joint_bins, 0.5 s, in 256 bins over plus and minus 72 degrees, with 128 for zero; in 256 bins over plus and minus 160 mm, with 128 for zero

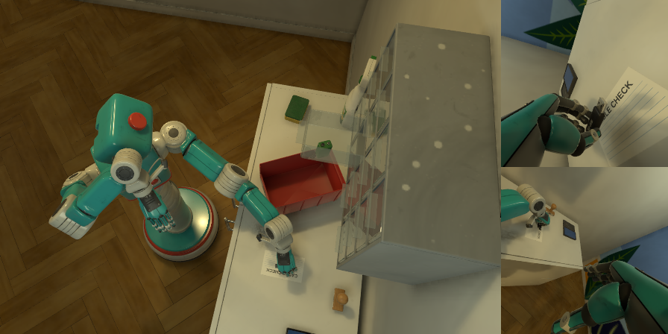R joints 144 7 -69 78 -86 113 -108, 300 24 307, 0 0 -100, 100 0 0, 63, tips 10 -8 81, 14 69 82, 3 70 83, -8 70 80, -19 69 68. L joints 86 23 -32 32 50 -65 -47, 548 235 43, 19 24 -95, -81 58 -2, 13, tips 9 -19 81, 14 -42 83, 2 -42 83, -8 -36 80, -19 -37 72. Torso joints 241. Camera 616 81 1137, -33 20 -92, 54 84 -1

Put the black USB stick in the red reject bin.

128 128 128 128 128 128 128 255 128 128 128 128 128 128 128 128 128 128 128 128 128 128 128 126 137 129 147 127 113 140 0 128 128 129 128 128 128 128 128 128 128 128 128 128 128 128 128
